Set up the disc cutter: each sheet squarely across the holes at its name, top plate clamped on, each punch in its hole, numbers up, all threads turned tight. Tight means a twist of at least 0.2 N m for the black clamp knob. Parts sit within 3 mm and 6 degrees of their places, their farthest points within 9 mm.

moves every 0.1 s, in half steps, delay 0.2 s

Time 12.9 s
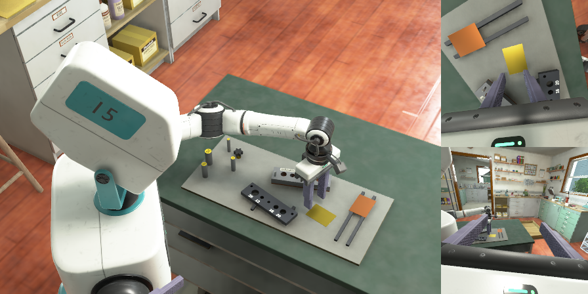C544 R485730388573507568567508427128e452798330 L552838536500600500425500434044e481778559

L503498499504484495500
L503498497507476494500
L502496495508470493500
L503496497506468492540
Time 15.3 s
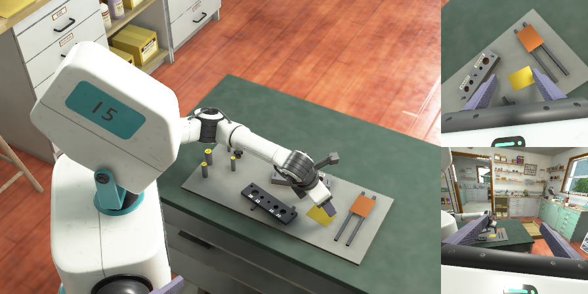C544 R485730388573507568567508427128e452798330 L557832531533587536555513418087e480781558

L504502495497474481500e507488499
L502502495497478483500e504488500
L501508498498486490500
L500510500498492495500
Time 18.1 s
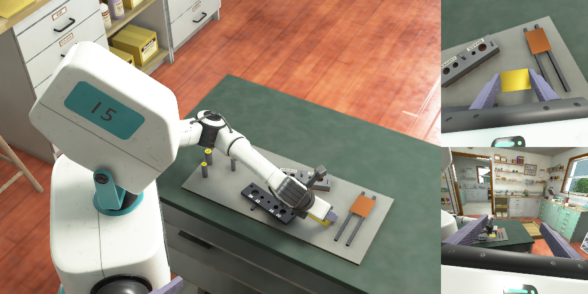C544 R485730388573507568567508427128e452798330 L558842530539581543573500432070e480783556

hold
L498516499497500501504
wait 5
L499496502497502501500
L498478504497506501500
L500464515499514502500
L501462522500522500500
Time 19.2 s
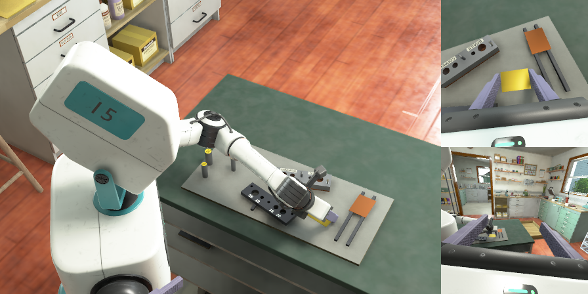C544 R485730388573507568567508427128e452798330 L558842530540581542573500431064e480783557

L502478514500516500500
L502494505
hold
L500500500
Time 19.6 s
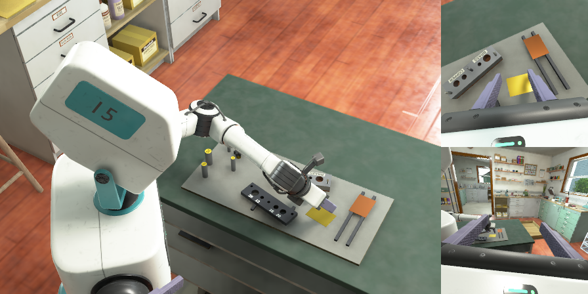C544 R485730388573507568567508427128e452798330 L558835533544582537564500423064e476779563

hold
L501500498500498500522
L499502493500494500500
L499506488500488500500
L498510484500482500500
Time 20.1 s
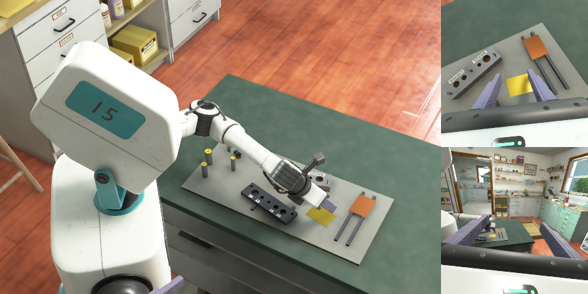C544 R485730388573507568567508427128e452798330 L558836533544582538565500424064e477779562

L498514486499482502500
L498518490
L499522497
L499520502
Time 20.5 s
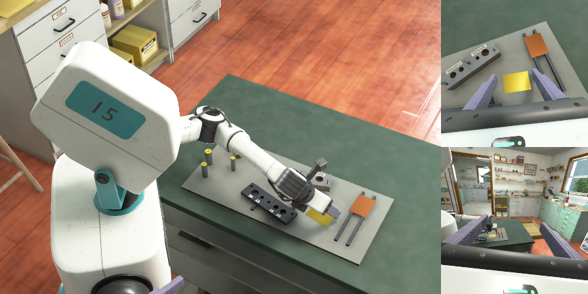C544 R485730388573507568567508427128e452798330 L558837530539582542573500431086e480781558

L500516500
L501514498
L500514500
L500512500
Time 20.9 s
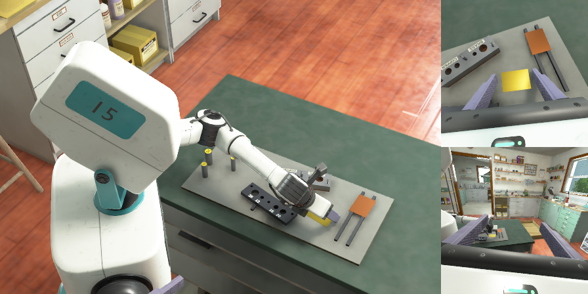C544 R485730388573507568567508427128e452798330 L557842530539582542573500432086e480783556

L500514500500500500500
hold
hold
L499514502497500501483
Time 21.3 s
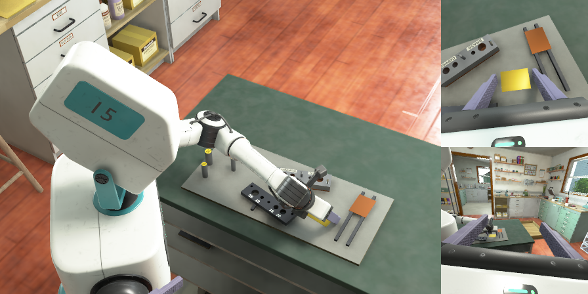C544 R485730388573507568567508427128e452798330 L558842530539582542573500432086e480783556

hold
hold
hold
hold
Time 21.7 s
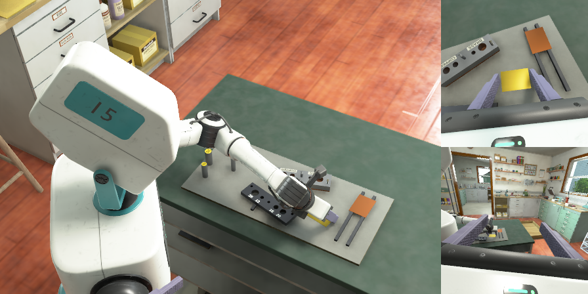C544 R485730388573507568567508427128e452798330 L558842530539582542573500432071e480783556

hold
L498508499
L498502499
L500498500
L500494500
L499484502500502500500
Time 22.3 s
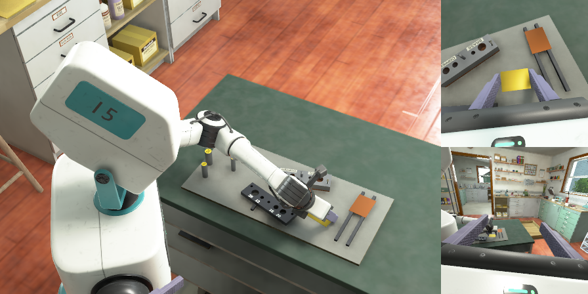C544 R485730388573507568567508427128e452798330 L558842530539582542573500432071e480783556

L500478504500504500500
L502484505500504500500
L501494503
L500500500
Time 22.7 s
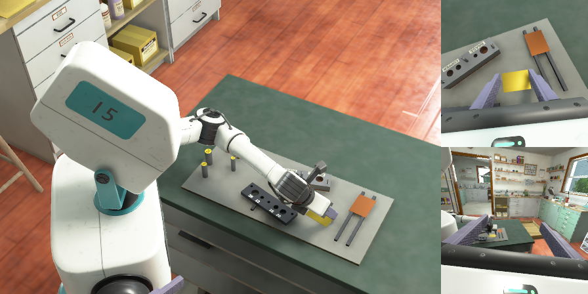C544 R485730388573507568567508427128e452798330 L558839531540582541572500430069e480782558

L500500500500500500512
hold
L502502501500498500500
L504504500500496500500
L504506500
L502510501500498500500
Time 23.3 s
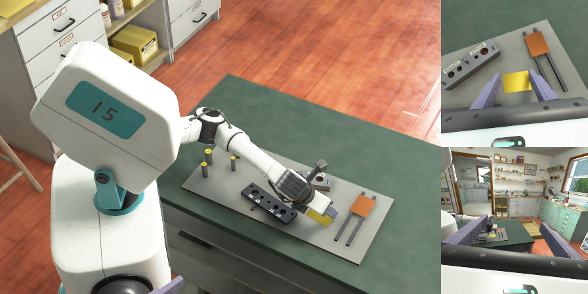C544 R485730388573507568567508427128e452798330 L558839531539582541572500431077e480782557

L500514500
L500514500
L500512500
L500510500
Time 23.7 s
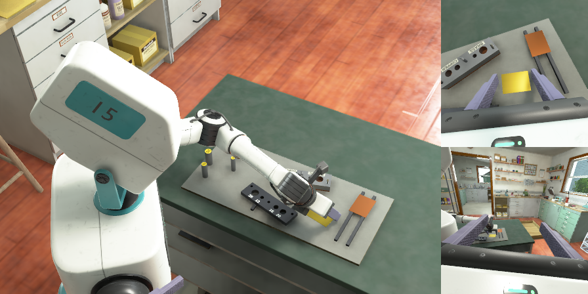C544 R485730388573507568567508427128e452798330 L558841531539582542573500432081e480783557

L501510498
hold
hold
L500510500500500500488
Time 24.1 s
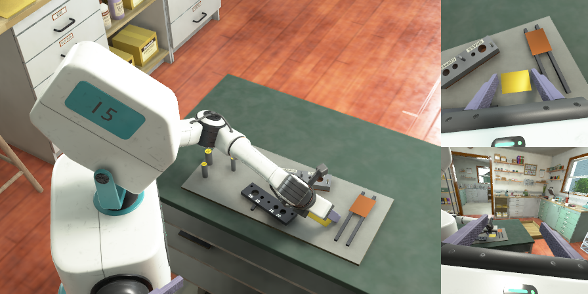C544 R485730388573507568567508427128e452798330 L558843531539582542573500432081e480783556

hold
hold
hold
hold
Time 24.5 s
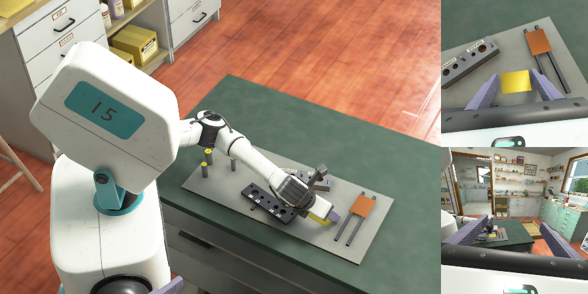C544 R485730388573507568567508427128e452798330 L558842531539581543573500432075e480783556

hold
L497510497
L493510490497498501500
L488510482497496501500
L486510476497494501500e510498487
L484510473499492502500e516486488
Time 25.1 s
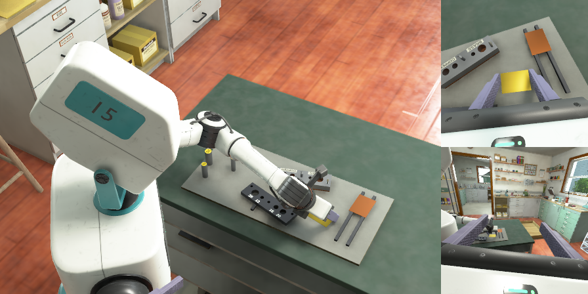C544 R485730388573507568567508427128e452798330 L558842530539581543574500433071e480783556

L481510469499492502500e516484488
L482510468497492501500e518484484
L481510469497492501500e518482484
L481510469497492501500e517486481
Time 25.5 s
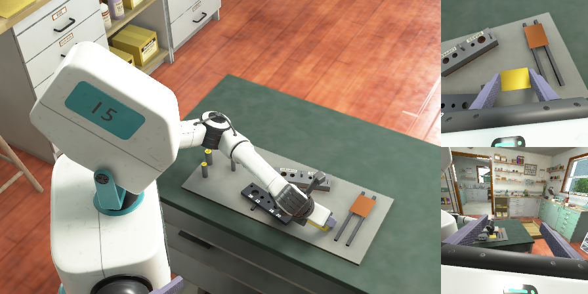C544 R485730388573507568567508427128e452798330 L555842524537581545577500436071e484781553

L481510469497492501500e513496480
L482510468499492502500e514494478
L481510469499492502500e516488479
L483510470497492501500e513492480
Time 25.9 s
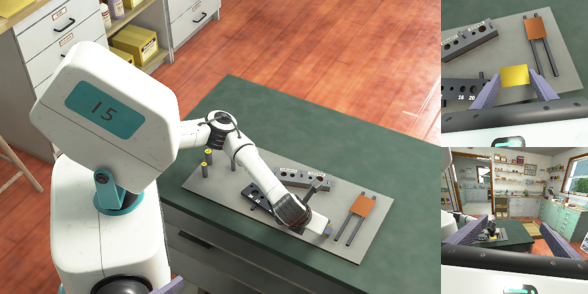C544 R485730388573507568567508427128e452798330 L551842517534581547581500442071e489777547

L484510473497494501500e509494484
L487510481497496501500e510488487
L492510490497496501511e505492494
L495510496e502500496
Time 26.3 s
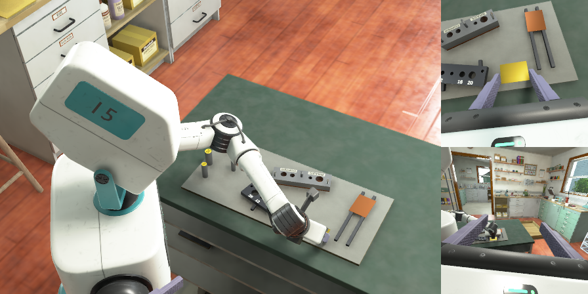C544 R485730388573507568567508427128e452798330 L548842511531581549584500446070e492774543

hold
hold
hold
hold
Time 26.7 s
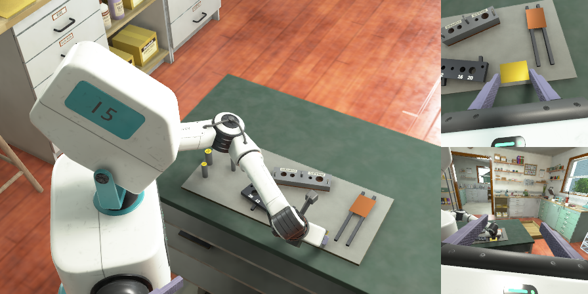C544 R485730388573507568567508427128e452798330 L548842510531582549585500447081e492774542

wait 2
L498500505
L502492510
L513488521
L519490531500500500463
L523494537
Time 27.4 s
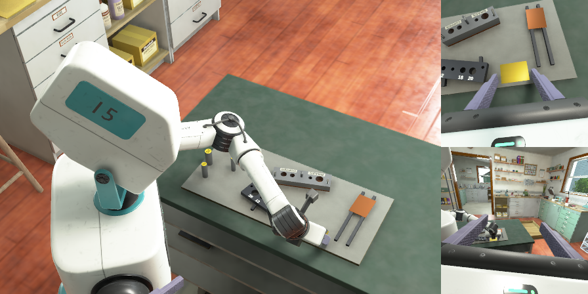C544 R485730388573507568567508427128e452798330 L548842511530582549585500447081e492773543

L525498537
L522504534
L515506524
L509510515
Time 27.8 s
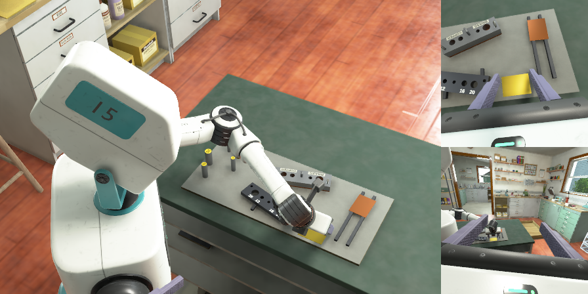C544 R485730388573507568567508427128e452798330 L553841519530582549585500447051e490771547

L504510506
L500510500
L499508497
L495506491
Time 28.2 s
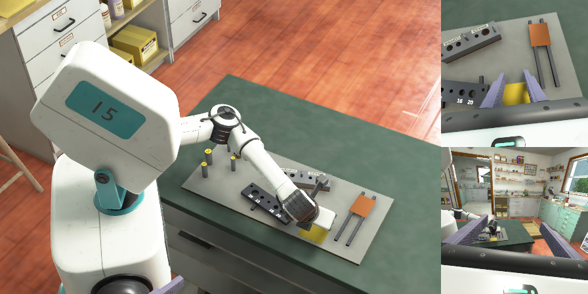C544 R485730388573507568567508427128e452798330 L555842522530582549585500447044e490772548

L491506485
L486506478
L482506472
L482506472
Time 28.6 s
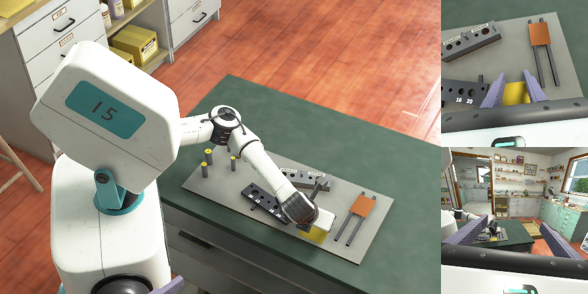C544 R485730388573507568567508427128e452798330 L554842521530581549585500447044e490772547

L485506476
L488508482
L492506488497500501538
L495498491
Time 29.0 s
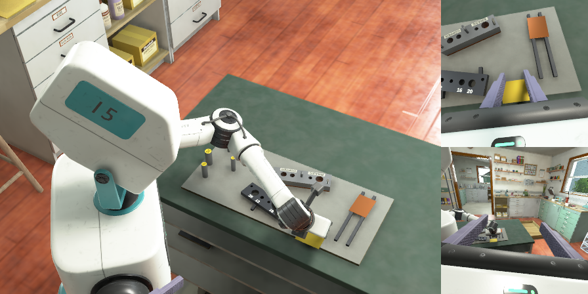C544 R485730388573507568567508427128e452798330 L551842516531581549585500447044e491773545

L494490493
L492486488503500497500
L487488479507500494500
L483494470509500495500e515490472
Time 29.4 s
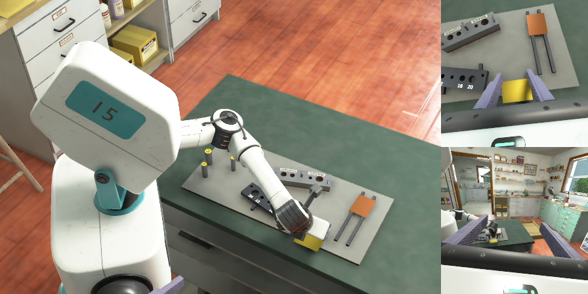C544 R485730388573507568567508427128e452798330 L550841514530582549585500447081e492773544

L479498469511500494500e520480465
L481502469510500493500e518484464
L486502476507500494500e512490473
L492502488
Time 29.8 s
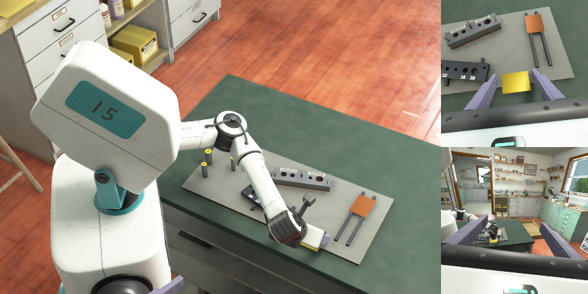C544 R485730388573507568567508427128e452798330 L546840508535576555585500447082e495770538

hold
hold
hold
L500506500502500501500
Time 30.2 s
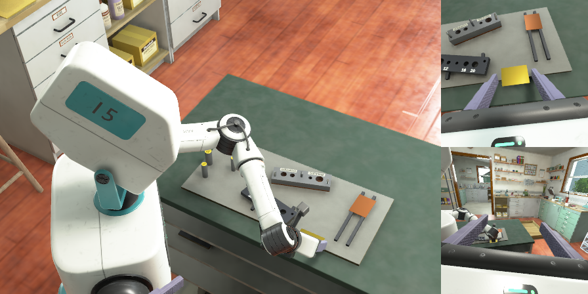C544 R485730388573507568567508427128e452798330 L544840506536574556585499447082e496770536

L500510500e504494491
L501512498e506490487
L501512498e503494493
L500510500e502498496
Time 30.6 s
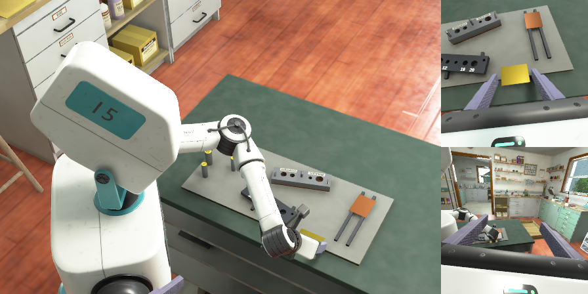C544 R485730388573507568567508427128e452798330 L545842505536574557585500447082e497769534

L499508502
hold
hold
hold
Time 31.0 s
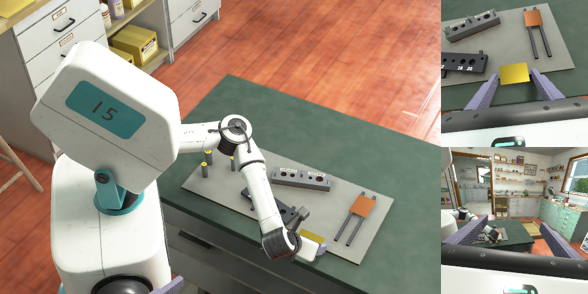C544 R485730388573507568567508427128e452798330 L545844505536574557585500447082e497769534

hold
L500500500500498500483
hold
hold
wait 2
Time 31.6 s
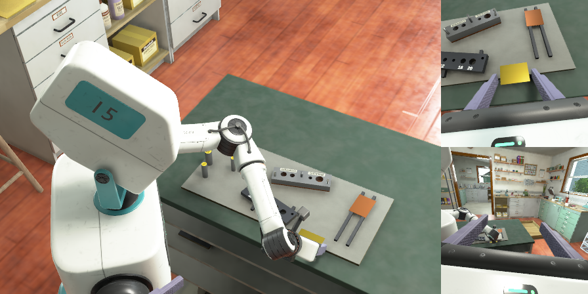C544 R485730388573507568567508427128e452798330 L545844506535574557585500447070e497769534

hold
L500500500500500500495
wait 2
L500492500
L500484500
L500476500500502500500
L502468505500504500500
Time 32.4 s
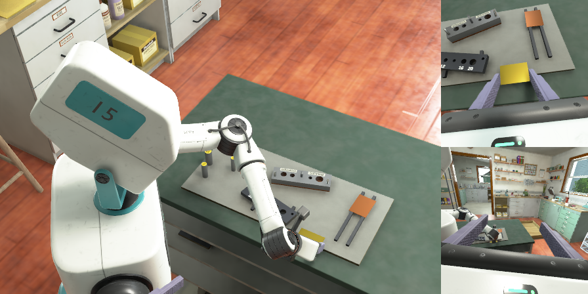C544 R485730388573507568567508427128e452798330 L544843505535574557585500447070e497768534

L504458520500512500500
L509454535500522500500
L514464548500530500500
L512476556502536501500
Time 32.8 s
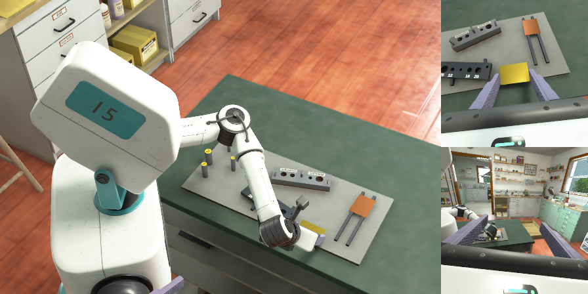C544 R485730388573507568567508427128e452798330 L545835508539574554581500441070e496764538

L511486558502538501500
L512492556500536500500
L513496554500536500500
L513498554500538500500e431480576
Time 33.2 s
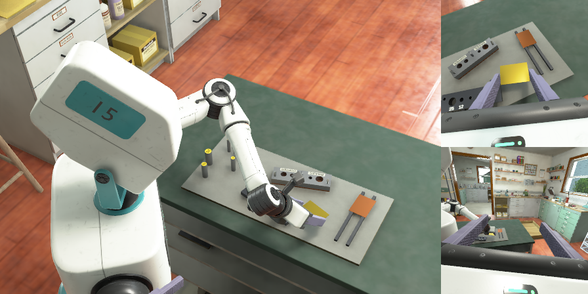C544 R485730388573507568567508427128e452798330 L548830522554574540560500420070e485756560

L510498555500538500500e425478569
L510496555500536500500
L509496554500536500500
L510496555500538500500
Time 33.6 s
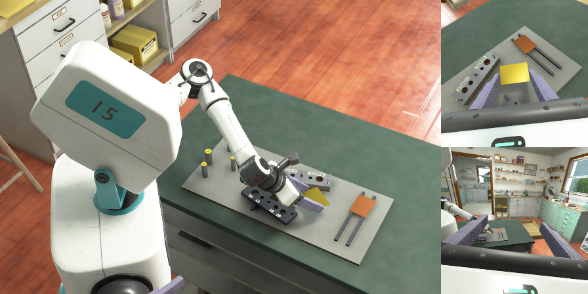C544 R485730388573507568567508427128e452798330 L550830532562574526537501407070e473752572

L510496555500538500500
L507498553500538500500
L507498553500538500500
L508498552500538500500
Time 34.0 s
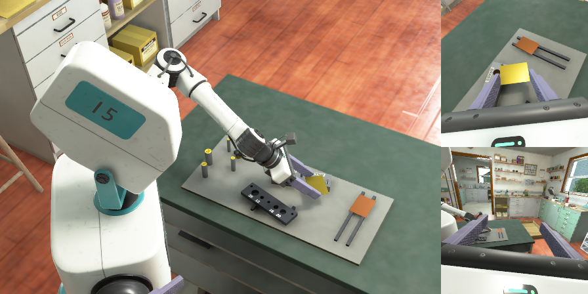C544 R485730388573507568567508427128e452798330 L552829546567574504506500400070e452750584

L507502547500536500500e466502511
L507506543500530500500e480510506
L504512530501520498500
L502516516503512499500
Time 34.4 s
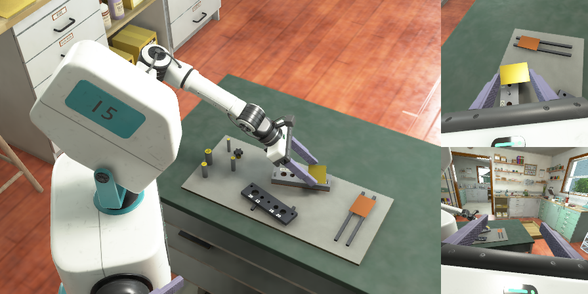C544 R485730388573507568567508427128e452798330 L554829556565575488483500401070e445749587

hold
L500504500
hold
hold
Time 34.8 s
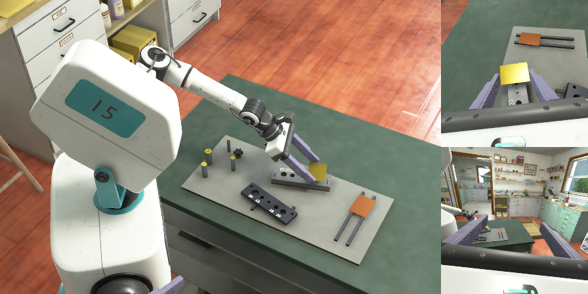C544 R485730388573507568567508427128e452798330 L554831559565574484475501403070e444751587

L498504499
L498508499498500499500
L498516499
L498522499
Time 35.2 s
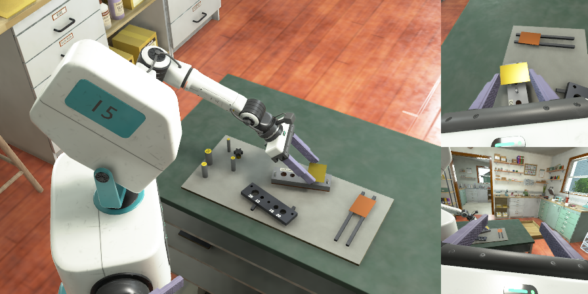C544 R485730388573507568567508427128e452798330 L554832559565574484475500403070e444751587

L500522500
L500522500
L500518500
L500510500
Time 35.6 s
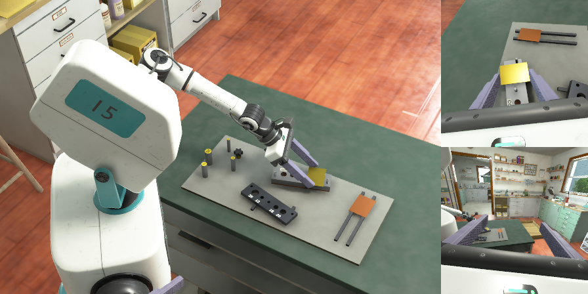C544 R485730388573507568567508427128e452798330 L554837559565574483475500403070e445753587

L500504500
hold
hold
L500504500500500500510
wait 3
